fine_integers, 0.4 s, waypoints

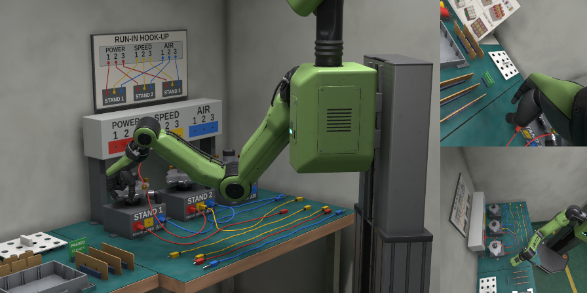R 549 -341 173, -14 -12 -98, 89 -45 -7, 12, tips 15 28 124, 16 66 125, 6 43 74, -10 40 66. Base. Camera 430 1581 733, -8 -97 -21, -100 8 -1
54903,-34106,17266,26381,16278,-2859,1194,1521,2796,12428,1554,6633,12493,642,4346,7409,-991,4049,6567,0,0,0

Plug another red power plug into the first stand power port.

53687,-35216,15198,21969,19872,-6124,1181,1489,2736,12433,1537,6661,12518,640,4364,7350,-993,4121,6514,0,0,2
